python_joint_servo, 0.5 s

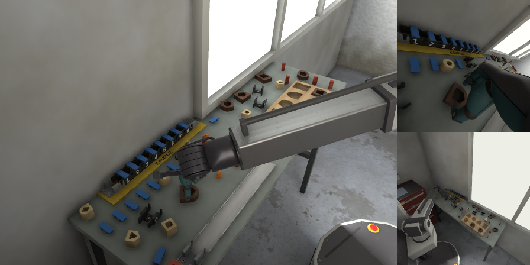R joints -64 76 313 -37 -83 104, 482 649 44, 0 0 -100, 84 -54 0, 36, tips 15 8 122, 15 80 123, 6 37 87, -9 31 79, -18 32 70. Torso joints 689. Base. Camera -68 1010 761, 63 -46 -62, -59 -81 0
arm.servo_j([-1.125, 1.330, 0.313, -0.642, -1.453, 1.813])
arm.gripper.move(0.036)
arm.move_thumb(0.015, 0.008, 0.122)
arm.move_index(0.015, 0.080, 0.123)
arm.move_middle(0.006, 0.037, 0.087)
arm.move_ring(-0.009, 0.031, 0.079)
arm.move_little(-0.018, 0.032, 0.070)
torso.move(0.689)
base.move(0.000, 0.000, 0.000)

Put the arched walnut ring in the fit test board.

arm.servo_j([-1.125, 1.302, 0.320, -0.645, -1.428, 1.828])
arm.gripper.move(0.016)
arm.move_thumb(0.016, 0.016, 0.122)
arm.move_index(0.016, 0.071, 0.123)
arm.move_middle(0.006, 0.036, 0.085)
arm.move_ring(-0.009, 0.031, 0.077)
